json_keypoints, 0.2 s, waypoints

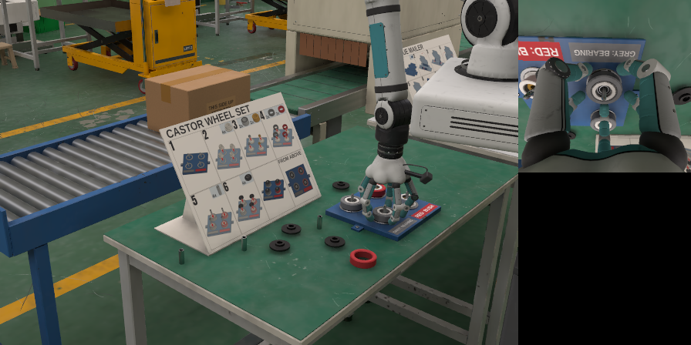R 274 -133 36, 0 0 -100, 93 37 0, 70, tips 0 -43 147, 41 -13 147, 26 35 147, -25 34 147, -41 -13 147. Base. Camera -46 1240 722, 40 -83 -39, -90 -44 1
{"arm": {"points": [274.7, -132.8, 156.4, 232.9, -149.3, 36.5, 316.0, -115.9, 36.3], "thumb": [0.0, -42.8, 146.9], "index": [40.5, -13.3, 146.8], "middle": [25.5, 34.7, 147.3], "ring": [-25.4, 34.1, 147.0], "little": [-40.7, -13.1, 146.9]}, "base": [0.0, 0.0, 0.000]}

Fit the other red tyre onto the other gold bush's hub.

{"arm": {"points": [275.3, -130.1, 178.6, 233.2, -146.9, 58.7, 316.9, -113.3, 58.6], "thumb": [0.0, -43.2, 146.8], "index": [40.9, -13.6, 146.8], "middle": [25.7, 34.8, 147.2], "ring": [-25.6, 34.1, 147.0], "little": [-40.8, -13.1, 146.9]}, "base": [-0.1, 0.2, 0.000]}
